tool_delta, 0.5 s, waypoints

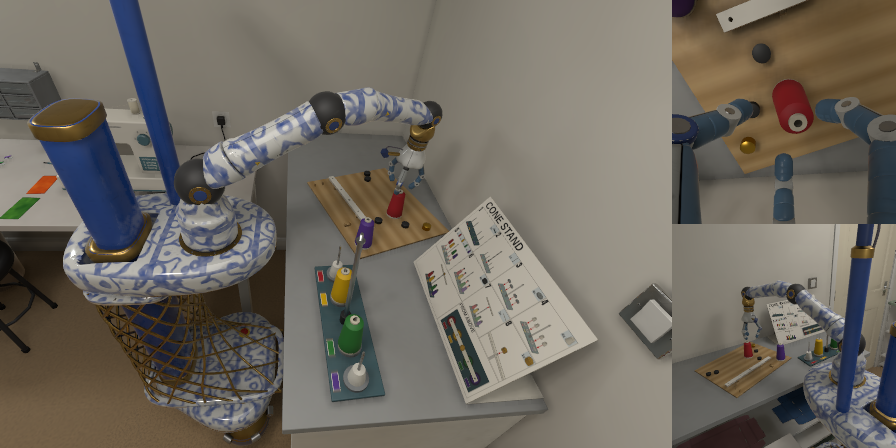R 273 599 911, -8 99 7, 40 -3 92, 60, tips 0 -38 147, 33 19 146, -33 19 146. Base. Camera 1603, 6 66 75, 100 -9 0

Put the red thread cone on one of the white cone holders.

R494525518498501501499t500500500i500500500m500500500
